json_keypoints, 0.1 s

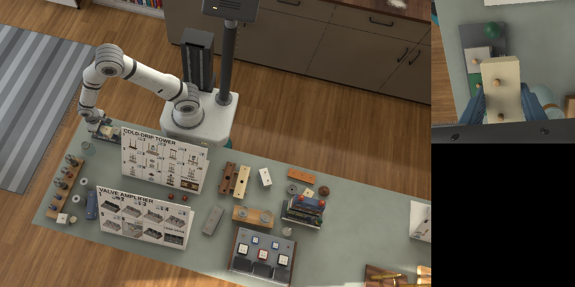R 211 -413 887, 0 6 -100, 100 -1 0, 43. Base. Camera 824 285 2474, -39 -7 -92, -24 97 3
{"arm": {"points": [210.9, -420.2, 1006.9, 179.2, -412.3, 887.2, 242.5, -412.7, 887.1]}, "base": [0.0, 0.0, 0.000]}

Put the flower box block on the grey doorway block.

{"arm": {"points": [182.5, -409.9, 1000.3, 155.4, -402.0, 880.6, 209.1, -402.3, 880.5]}, "base": [-0.1, 0.0, 0.000]}
